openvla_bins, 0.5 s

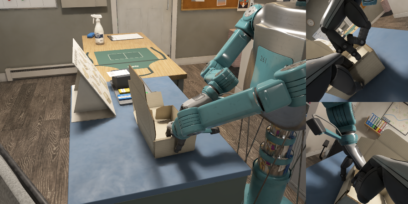R 118 98 904, -23 95 21, -93 -14 -35, 0, tips 21 44 80, 17 47 124, 6 44 74. L 78 156 909, -4 82 57, 32 54 -77, 10, tips 14 -34 123, 22 -58 126, 4 -59 125. Base. Camera 1430, 0 -89 -45

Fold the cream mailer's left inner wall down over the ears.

128 128 128 128 128 128 0 128 128 128 128 129 129 128 128 128 128 128 128 128 128 128 87 129 134 129 127 114 127 128 120 128 128 128 128
